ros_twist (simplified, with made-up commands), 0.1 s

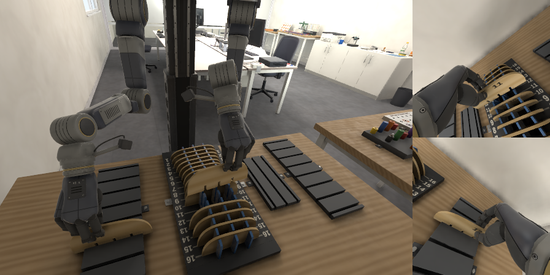R 576 -356 71, 6 0 -100, 100 -3 6, 14, tips 15 32 124, 24 61 126, 7 61 125, -10 40 66, -21 39 59. L 557 -23 173, 6 0 -100, -100 1 -6, 1, tips 15 -38 124, 24 -54 125, 6 -53 126, -10 -42 56, -22 -42 51. Base. Camera 877 -217 517, -76 30 -58, 33 94 6

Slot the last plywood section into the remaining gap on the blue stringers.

right_twist: {linear: {x: 0.000, y: 0.000, z: 0.000}, angular: {x: 0.00, y: 0.00, z: 0.00}}
right_gripper: {position: 0.014}
right_thumb: {thumb_x: 0.000, thumb_y: 0.000, thumb_z: 0.000}
right_index: {index_x: 0.000, index_y: 0.000, index_z: 0.000}
right_middle: {middle_x: 0.000, middle_y: 0.000, middle_z: 0.000}
right_ring: {ring_x: 0.000, ring_y: 0.000, ring_z: 0.000}
right_little: {little_x: 0.000, little_y: 0.000, little_z: 0.000}
left_twist: {linear: {x: 0.003, y: 0.008, z: -0.018}, angular: {x: -0.16, y: -0.08, z: -0.09}}
left_gripper: {position: 0.000}
left_thumb: {thumb_x: 0.000, thumb_y: 0.000, thumb_z: 0.000}
left_index: {index_x: 0.000, index_y: 0.000, index_z: 0.000}
left_middle: {middle_x: 0.000, middle_y: 0.000, middle_z: 0.000}
left_ring: {ring_x: 0.000, ring_y: 0.000, ring_z: 0.000}
left_little: {little_x: 0.000, little_y: 0.000, little_z: 0.000}
cmd_vel: {linear: {x: 0.000, y: 0.000}, angular: {z: 0.00}}
